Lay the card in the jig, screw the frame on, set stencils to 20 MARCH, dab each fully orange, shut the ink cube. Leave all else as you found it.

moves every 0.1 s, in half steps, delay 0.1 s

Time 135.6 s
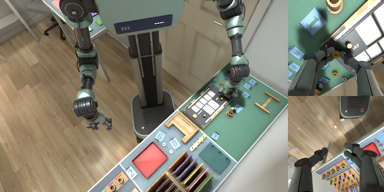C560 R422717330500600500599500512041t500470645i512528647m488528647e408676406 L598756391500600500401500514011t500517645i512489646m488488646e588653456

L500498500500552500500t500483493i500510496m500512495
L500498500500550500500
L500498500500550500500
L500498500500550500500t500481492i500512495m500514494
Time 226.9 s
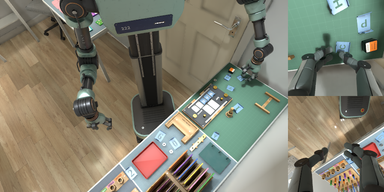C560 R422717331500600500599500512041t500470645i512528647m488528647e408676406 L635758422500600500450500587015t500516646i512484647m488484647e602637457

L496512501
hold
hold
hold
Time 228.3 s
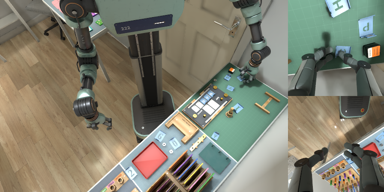C560 R422717331500600500599500512041t500470645i512528647m488528647e408676406 L634761422500600500450500587011t500514646i512486647m488486647e601639457

Lt500494499i500507499m500507499
L498496501t500494499i500506499m500507499
L498486501t500498499i500502499m500503499
L496474499t500496498i500503498m500503498
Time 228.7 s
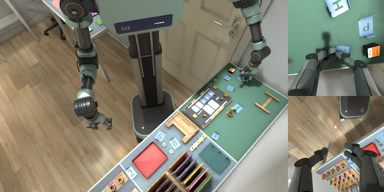C560 R422717331500600500599500512041t500470645i512528647m488528647e408676406 L634760422500600500450500587000t500509646i512492647m488493647e601638457

L476460485499498498500
L449452469499496498500i500504499m500503499
L423464455498494501500t500496499
L409478445498492501500
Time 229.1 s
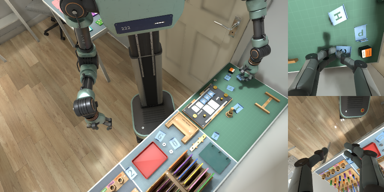C560 R422717331500600500599500512041t500470645i512528647m488528647e408676406 L627752418501600500449501586000t500508645i512492646m488493647e607628458

L406486442497492499500
L409488445497492499500
L406488444497492499500
L406488444497492499500
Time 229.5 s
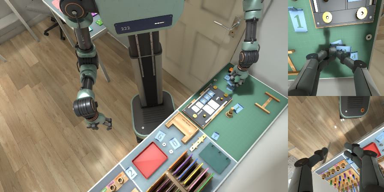C560 R422717330500600500599500512041t500470645i512528647m488528647e408676406 L607750405502600498444502583000t500508646i512492647m488493647e601635461

L406490444497492499500
L406490442497492499500
L406488442497492499500
L406488442497494499500
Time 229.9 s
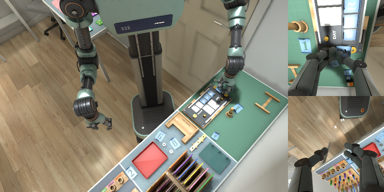C560 R422717331500600500599500512041t500470645i512528647m488528647e408676406 L587748392503600497439505579000t500508646i512492647m488493647e585651463

L409488445499494498500
L411490446499492498500
L417494451498492501500
L430500459498494501500
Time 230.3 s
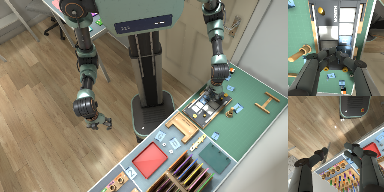C560 R422717331500600500599500512041t500470645i512528647m488528647e408676406 L568746380505600496435506575000t500508646i512492647m488493647e561667458

L452514472
L474526486
L492520496
hold
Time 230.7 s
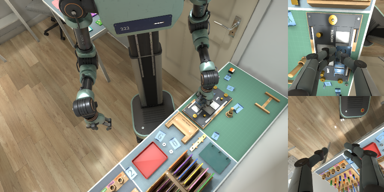C560 R421717330500600500599500512041t500470645i512528647m488528647e408676406 L559749374505600496433506574000t500508646i512492647m488493647e550671454

hold
hold
hold
L499498503
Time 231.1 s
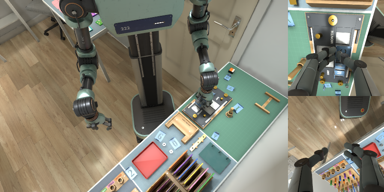C560 R422717330500600500599500512041t500470645i512528647m488528647e408676406 L559750374504600495433506574000t500508646i512492647m488493647e550671454

hold
L501500504
hold
hold
L501498502499500498500
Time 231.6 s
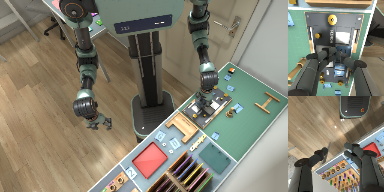C560 R422717330500600500599500512041t500470645i512528647m488528647e408676406 L559750375504600495433506574000t500508646i512492647m488493647e550671454

hold
hold
hold
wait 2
L502506499502502512500
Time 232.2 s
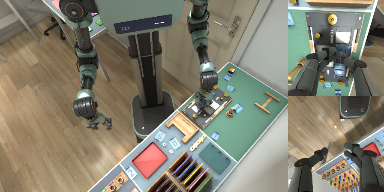C560 R422717330500600500599500512041t500470645i512528647m488528647e408676406 L559750375505600495433507574000t500508646i512492647m488493647e550671454

L504512499503504522500
L508512497504506524500
L508510497503504520500
L506510498500502513500
